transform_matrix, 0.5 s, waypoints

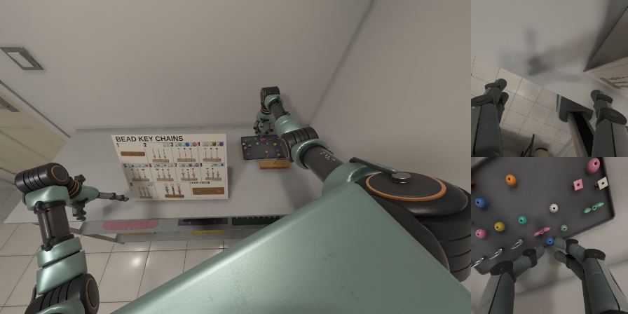R 619 -447 843, 0 0 -100, 70 72 0, 14, tips 0 -16 145, 12 15 147, -12 15 146. L 522 340 876, 0 0 -100, 0 -100 0, 126, tips 0 75 145, 12 -74 147, -12 -74 147. Base. Camera 120 -32 1486, 52 -26 -81, -44 -90 0
right matrix: -0.718 0.696 -0.001 0.619 0.696 0.718 0.000 -0.447 0.001 -0.001 -1.000 0.843; gripper: 0.014; thumb: 0.000 -0.016 0.145; index: 0.012 0.015 0.147; middle: -0.012 0.015 0.146
left matrix: 1.000 0.000 -0.002 0.522 0.000 -1.000 0.001 0.340 -0.002 -0.001 -1.000 0.876; gripper: 0.126; thumb: 0.000 0.075 0.145; index: 0.012 -0.074 0.147; middle: -0.012 -0.074 0.147
base: 0.000 0.000 0.000

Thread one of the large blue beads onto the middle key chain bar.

right matrix: -0.707 0.707 -0.003 0.620 0.707 0.707 0.000 -0.445 0.002 -0.002 -1.000 0.821; thumb: 0.000 -0.015 0.145; index: 0.012 0.014 0.147; middle: -0.012 0.016 0.147
left matrix: 1.000 0.000 -0.001 0.522 0.000 -1.000 0.001 0.340 -0.001 -0.001 -1.000 0.876
